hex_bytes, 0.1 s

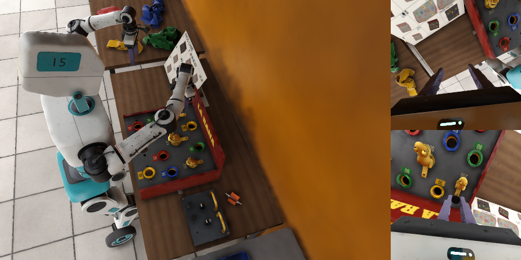R 11 1199 961, -1 100 0, -48 0 88, 25. L -262 1072 1175, 0 100 0, -6 0 -100, 80. Base. Camera 1400, 5 83 56, 100 -6 0

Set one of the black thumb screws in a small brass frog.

7F880986E80480A7E3FFF800800800800800800600800800800
